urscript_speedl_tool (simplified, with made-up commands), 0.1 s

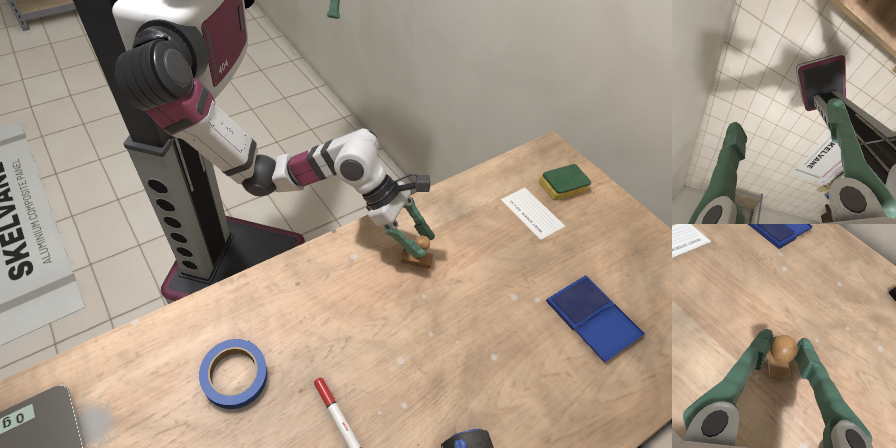R 198 748 506, 65 66 -37, -49 0 -87, 29. L 34 585 1086, 0 100 0, -25 0 -97, 100. Camera 1693, 3 81 59, 100 -4 0

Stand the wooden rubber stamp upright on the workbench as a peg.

right: speedl(in_tool([-0.004, -0.001, -0.004, 0.00, 0.00, 0.00]), a=5)
right: rq_move(127)
left: speedl(in_tool([0.000, 0.000, 0.000, 0.00, 0.00, 0.00]), a=5)
left: rq_move(0)
